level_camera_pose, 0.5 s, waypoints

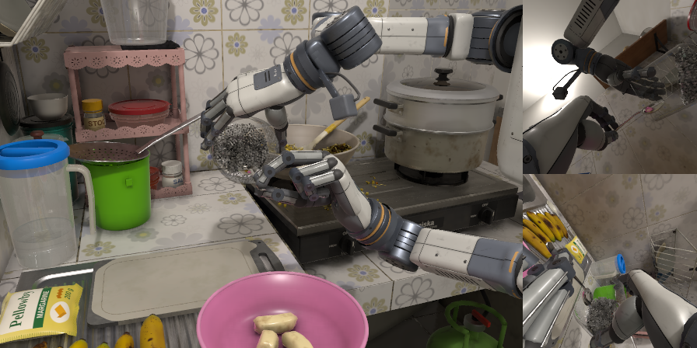R -27 197 659, -19 84 50, -98 -13 -15, 96, tips 15 -10 123, 21 104 125, 5 97 126, -13 96 122, -28 97 106. L 5 217 542, -98 2 -22, 3 100 -7, 0, tips 15 -40 125, 24 -54 125, 6 -53 125, -10 -43 56, -22 -41 51. Camera 455, 0 35 94, 100 0 0
R493549415481584550402487485096t500500500i500500500m500500500r500500500l500500500 L501554386402502478503600493000t500500500i500500500m500500500r500500500l500500500

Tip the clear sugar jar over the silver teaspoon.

R493549415481584550402487485081t500543501i500482504m499482499r500502500l500501500 L500557395402502478504599488000t501490497i499504499m500506497r500501500
